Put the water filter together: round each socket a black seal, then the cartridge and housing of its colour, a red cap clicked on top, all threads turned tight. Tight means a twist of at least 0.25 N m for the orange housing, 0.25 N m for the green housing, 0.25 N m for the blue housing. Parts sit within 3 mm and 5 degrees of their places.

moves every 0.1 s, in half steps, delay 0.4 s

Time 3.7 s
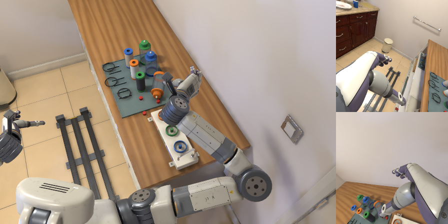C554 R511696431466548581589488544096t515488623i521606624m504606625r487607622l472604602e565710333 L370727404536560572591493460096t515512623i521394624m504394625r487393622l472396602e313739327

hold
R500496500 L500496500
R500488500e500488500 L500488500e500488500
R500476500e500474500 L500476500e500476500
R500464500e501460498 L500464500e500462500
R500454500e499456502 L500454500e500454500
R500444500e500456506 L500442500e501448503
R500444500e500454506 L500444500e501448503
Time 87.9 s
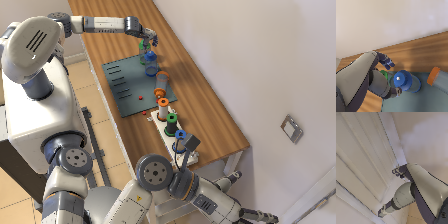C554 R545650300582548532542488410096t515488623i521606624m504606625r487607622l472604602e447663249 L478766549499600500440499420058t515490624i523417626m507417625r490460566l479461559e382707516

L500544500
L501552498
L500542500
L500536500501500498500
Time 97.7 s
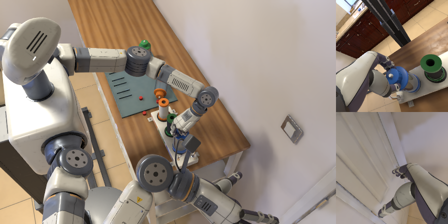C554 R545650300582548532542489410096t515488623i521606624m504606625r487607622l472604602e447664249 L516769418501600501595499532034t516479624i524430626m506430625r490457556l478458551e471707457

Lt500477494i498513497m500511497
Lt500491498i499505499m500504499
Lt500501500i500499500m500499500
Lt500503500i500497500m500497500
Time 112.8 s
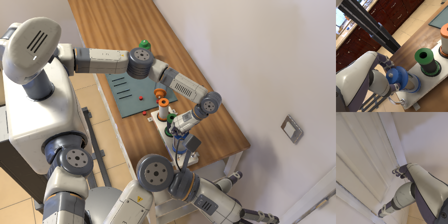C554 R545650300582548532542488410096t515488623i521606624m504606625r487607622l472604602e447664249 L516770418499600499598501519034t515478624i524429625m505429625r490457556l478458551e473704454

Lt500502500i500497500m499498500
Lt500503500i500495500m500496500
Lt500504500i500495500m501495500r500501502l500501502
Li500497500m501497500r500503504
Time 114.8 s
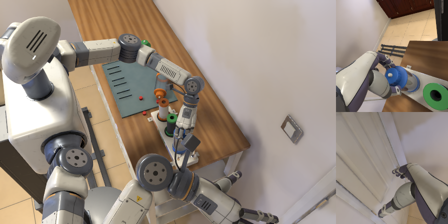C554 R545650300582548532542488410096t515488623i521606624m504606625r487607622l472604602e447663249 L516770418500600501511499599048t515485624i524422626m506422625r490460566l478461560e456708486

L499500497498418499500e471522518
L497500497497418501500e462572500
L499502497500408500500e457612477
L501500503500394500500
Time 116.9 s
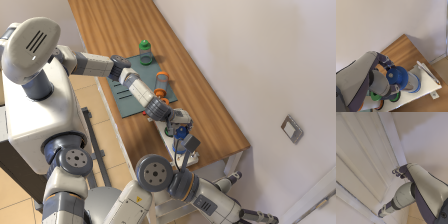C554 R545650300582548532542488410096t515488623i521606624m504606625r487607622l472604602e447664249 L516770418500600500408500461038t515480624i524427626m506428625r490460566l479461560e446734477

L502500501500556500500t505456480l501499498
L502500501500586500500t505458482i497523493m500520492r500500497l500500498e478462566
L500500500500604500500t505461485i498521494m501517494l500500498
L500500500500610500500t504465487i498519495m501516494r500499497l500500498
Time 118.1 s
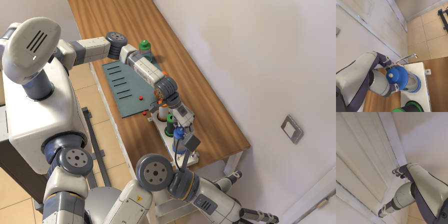C554 R545650300582548532542488410096t515488623i521606624m504606625r487607622l472604602e447664249 L516770418500600500437500577034t515478624i524429626m506429625r490459557l478459551e445714495

L498500499500612500500
L498500499500614500500t504465487e569480413
L498498499500614500500m499516494e569466407
L497498501500614500500t504466488i497518495
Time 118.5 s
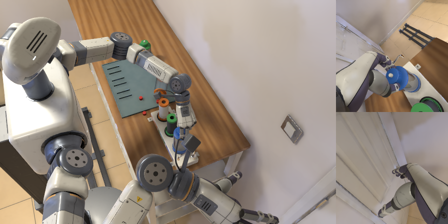C554 R545650300582548532542488410096t515488623i521606624m504606625r487607622l472604602e447664249 L516770418500600500504500600034t515477624i524429625m506429625r490457556l478458551e454714486

L495498503500604500500
L494498504502590501500t495467489m501512495e536474423
L494498506502560501500t489468489
L495498509502530501500t484469489m502509496
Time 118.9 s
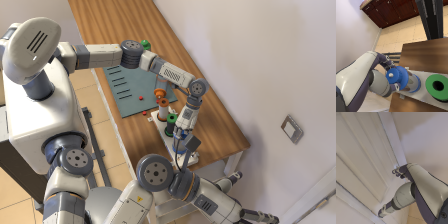C554 R545650300582548532542488410096t515488623i521606624m504606625r487607622l472604602e447664249 L517770418500600500565500576033t519478624i524428626m505431625r490457556l478458551e467709468

Lt481471490i501518495m502508497
Lt479471490
Lt478472490i501517496
Lt491482496i499510498m501506498
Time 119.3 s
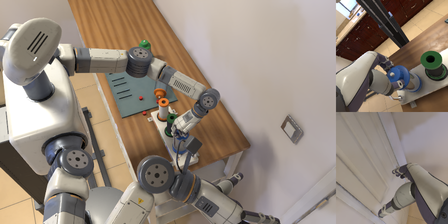C554 R545650299582548532542489410096t515488623i521606624m504606625r487607622l472604602e447664249 L517770417500600499594501535030t530476624i521428626m504434624r490457556l478458551e472706457

Lt499497500i499501500m500502500
Lt501502500i499498500m500499500
Lt501503500i499496500m500496500
Lt498508500i499492500m501492500r500501501l500501501
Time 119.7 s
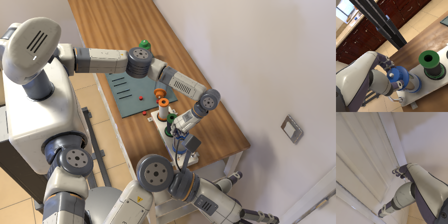C554 R545650300582548532542489410096t515488623i521606624m504606625r487607622l472604602e447664249 L516770417499600499594501534031t527477624i524429626m504432625r490457556l478458551e472706457

Lt492508500i500494500m501491500r500501502
Lt490505500i501498500m502494500r500502506l501502505
Lt491501500r500501504l501501504
Lt494499500r500501507l501502504
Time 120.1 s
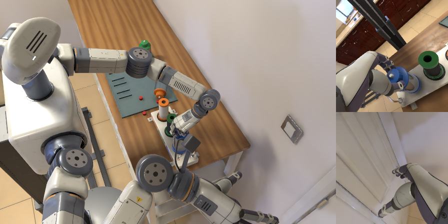C554 R545650300582548532542488410096t515488623i521606624m504606625r487607622l472604602e447664249 L516770418499600500594501533044t528483624i522422626m504426625r490458556l478459551e472706457

Ll500500504
Lr500501503
Lt499500500r500500502l501500502
Ll501500501
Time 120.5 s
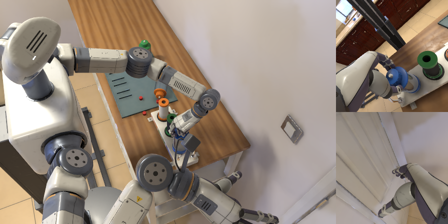C554 R545650300582548532542488410096t515488623i521606624m504606625r487607622l472604602e447664249 L516770418500600500595500533049t517485624i523422626m506422625r490459563l479461556e472706457

hold
hold
hold
L500502500
hold
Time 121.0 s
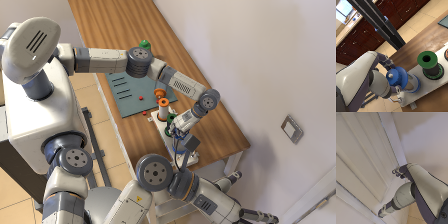C554 R545650300582548532542488410096t515488623i521606624m504606625r487607622l472604602e447664249 L516770418500600500595500533048t515485624i523422626m506422625r490460566l479461559e472706457

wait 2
L500478500
L499454504501498498500t500505500i500495500m500495500
L492446523501488498500
L486454544500476500500
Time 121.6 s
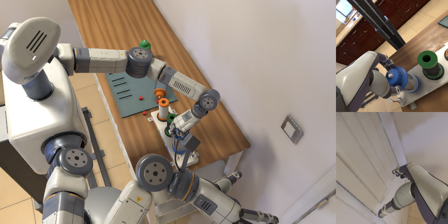C554 R545650300582548532542488410096t515488623i521606624m504606625r487607622l472604602e447664249 L516770418500600500594500533048t515485624i523422626m506422625r490460566l479461559e472706457

L481464565499466502500
L480472573500462500500e460490590
L483480578500458500500e454490588
L485484577500458500500e452490581
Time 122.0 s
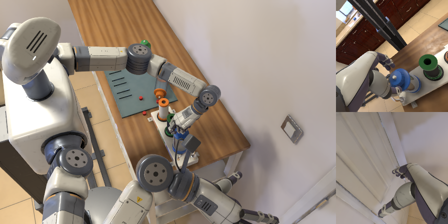C554 R545650300582548532542489410096t515488623i521606624m504606625r487607622l472604602e447664249 L515763420501600500593499537057t515489624i523417626m506417625r490460566l479461559e470703466

L491490579497458501500
L494494582499458502500
L498498583500458500500
L500500584500458500500
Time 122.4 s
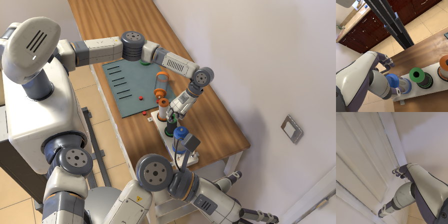C554 R545650300582548532542488410096t515488623i521606624m504606625r487607622l472604602e447664249 L512757437501600500578499563058t515490624i523417626m506417625r490460566l479461559e461701483

L502502585500458500500
L500500584500458500500
L500500584500458500500e455492540
L500500584500458500500
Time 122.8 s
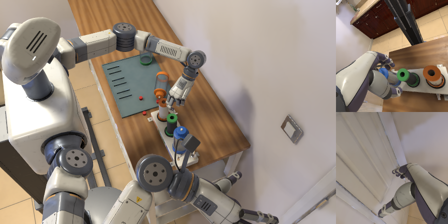C554 R545650300582548532542488410096t515488623i521606624m504606625r487607622l472604602e447664249 L511756451500600500559500580058t515490624i523417626m506417625r490460566l479461559e452701494

L500500582500458500500
L500500584500456500500
L498500583500458500500
L494500582501458498500
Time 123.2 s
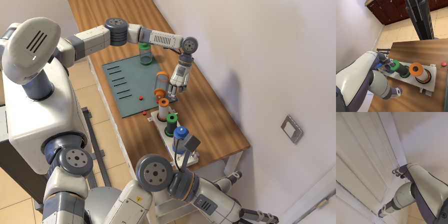C554 R545650300582548532542488410096t515488623i521606624m504606625r487607622l472604602e447664249 L511756467500600500534500594058t515490624i523417626m506417625r490460566l479461559e443700502

L486500580501458498500e454492531
L480500580500458500500
L475500576500458500500
L469500574500458500500
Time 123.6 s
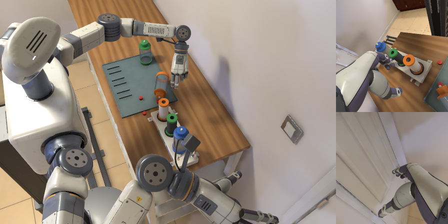C554 R545650300582548532542488410096t515488623i521606624m504606625r487607622l472604602e447664249 L511756484500600500506500600058t515490624i523417626m506417625r490460566l479461559e435701507

L462500572502458501500
L456500570500458500500
L454500569500458500500e425484524
L452500568500458500500
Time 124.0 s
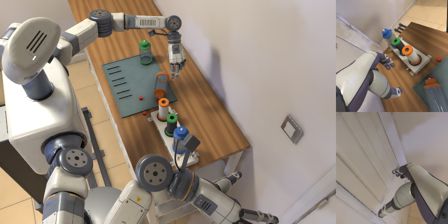C554 R545650300582548532542488410096t515488623i521606624m504606625r487607622l472604602e447664249 L507756499500600500477500597058t515490624i523417626m506417625r490460566l479461559e424699513

L452498570500458500500
L452502568500458500500
L454500569500458500500
L452500568500458500500
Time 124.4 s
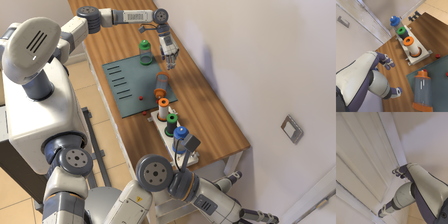C554 R545650300582548532542488410096t515488623i521606624m504606625r487607622l472604602e447664249 L497756515500600500447500585058t515490624i523417626m506417625r490460566l479461559e410697518

L454500569500458500500
L456504570500458500500
L460508571500458500500
L462510572502458501500
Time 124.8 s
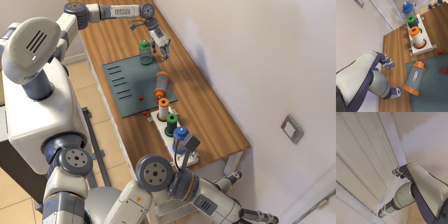C554 R545650300582548532542488410096t515488623i521606624m504606625r487607622l472604602e447664249 L489756527500600500427500569058t515490624i523417626m506417625r490460566l479461559e397695520

L463514574502458501500
L467516573500458500500
L472520573500458500500
L473524575500458500500e494496500
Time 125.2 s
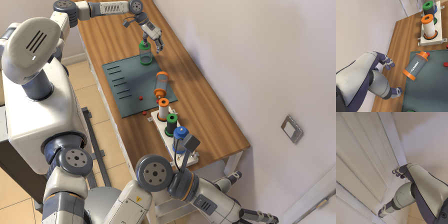C554 R545650300582548532542488410096t515488623i521606624m504606625r487607622l472604602e447664249 L480757541500600499411500545058t515490624i523417626m506417625r490460566l479461559e388693520

L475526576502458501500
L478526575503458499500
L481522565503464499500
L484520554500470500500
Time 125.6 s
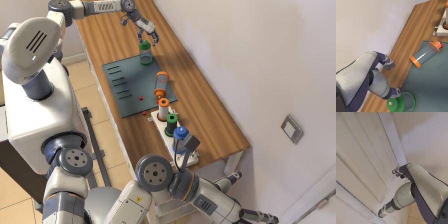C554 R545650300582548532542488410096t515488623i521606624m504606625r487607622l472604602e447664249 L473761557500600499401500514058t515490624i523417626m506417625r490460566l479461559e385693520

L492510531500482500500
L496504511
hold
hold
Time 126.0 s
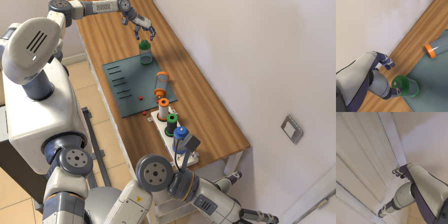C554 R545650300582548532542488410096t515488623i521606624m504606625r487607622l472604602e447664249 L469766570500600500401500489058t515490624i523417626m506417625r490460566l479461559e386694520

hold
L500522500
L502544501
L503552499
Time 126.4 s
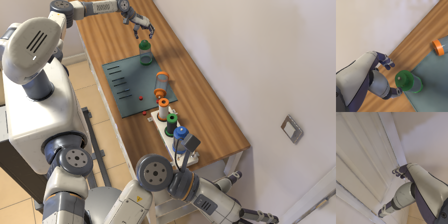C554 R545650300582548532542488410096t515488623i521606624m504606625r487607622l472604602e447664249 L469766572500600500401500486058t515490624i523417626m506417625r490460566l479461559e386694520

L502544501
L500536500
L499532497
L498518499
